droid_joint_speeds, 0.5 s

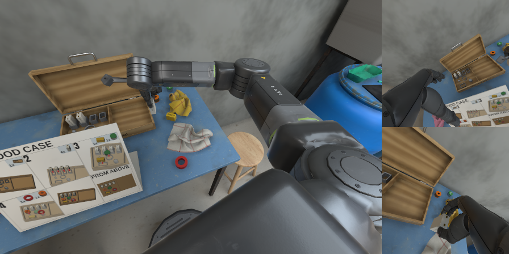R joints 79 30 -81 96 -137 93 -94, 550 -129 211, 0 0 -100, 92 -40 0, 30, tips 15 23 124, 24 67 125, 6 68 125, -11 42 56, -22 42 51. L joints 101 42 -54 105 74 -111 54, 455 196 496, 0 0 -100, -100 0 0, 96, tips 15 12 123, 21 -106 124, 4 -106 125, -13 -107 122, -28 -104 102. Torso joints 343. Base. Head -30 52. Camera 63 -37 647, 52 -31 -79, -50 -87 1

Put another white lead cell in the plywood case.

[0.00, -0.01, 0.00, -0.02, 0.00, 0.00, -0.01, 0.84, -0.003, -0.001, 0.000, 0.000, 0.000, 0.000, 0.000, 0.000, 0.000, 0.000, 0.000, 0.000, 0.000, 0.000, 0.000, -0.01, 0.01, 0.00, -0.01, -0.01, 0.01, -0.02, 0.00, 0.000, 0.000, 0.000, 0.000, 0.000, 0.000, 0.000, 0.000, 0.000, 0.000, 0.000, 0.000, 0.000, 0.000, 0.000, 0.000, 0.125, 0.074, 0.188, 0.00, 0.00]
